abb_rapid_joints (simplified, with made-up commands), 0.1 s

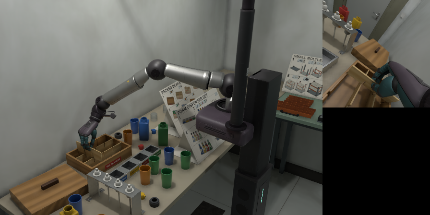R joints -29 81 -1 43 -124 -51 81, 588 443 109, -4 11 -99, -5 99 11, 0, tips 16 39 124, 24 54 125, 7 53 125, -10 43 56, -21 40 52. Torso joints 880. Base. Camera -637 1313 1026, 59 -69 -43, -76 -65 0
MoveAbsJ [-29.4,80.8,-1.3,43.5,-123.9,-50.9,81.4], v10, fine, tool0;
g_MoveTo 0.0;
Set_thumb [15.9,39.2,123.8];
Set_index [24.0,53.7,125.1];
Set_middle [7.0,53.0,125.1];
Set_ring [-9.9,43.1,56.2];
Set_little [-20.7,39.5,52.4];
Set_torso [879.5];
Set_base [0.0,0.0,0.0];

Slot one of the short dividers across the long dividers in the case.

MoveAbsJ [-29.5,80.6,-1.1,44.4,-123.4,-49.6,80.7], v40, fine, tool0;
g_MoveTo 0.3;
Set_thumb [17.0,53.2,118.6];
Set_index [21.8,47.5,122.7];
Set_middle [5.9,45.4,121.2];
Set_ring [-10.1,43.3,55.8];
Set_little [-20.3,39.8,52.6];
Set_base [-0.2,0.0,0.0];
